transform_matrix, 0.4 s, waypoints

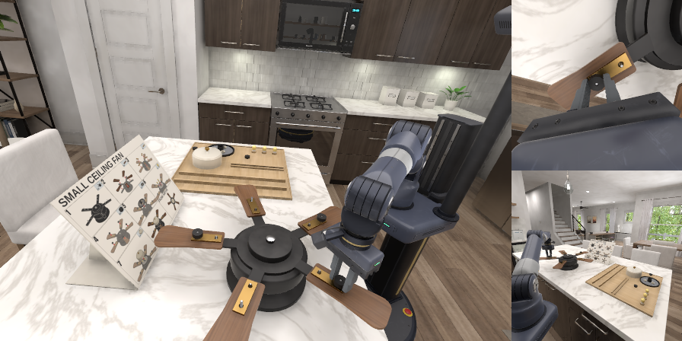R 632 319 139, 0 0 -100, 18 -98 -1, 27. Base. Camera 992 588 614, -37 -80 -47, -92 39 7
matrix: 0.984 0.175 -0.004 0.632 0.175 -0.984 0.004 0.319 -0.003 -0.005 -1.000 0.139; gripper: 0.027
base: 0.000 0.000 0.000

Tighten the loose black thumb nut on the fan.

matrix: 0.887 -0.462 -0.002 0.632 -0.462 -0.887 -0.004 0.319 0.001 0.005 -1.000 0.139; gripper: 0.018
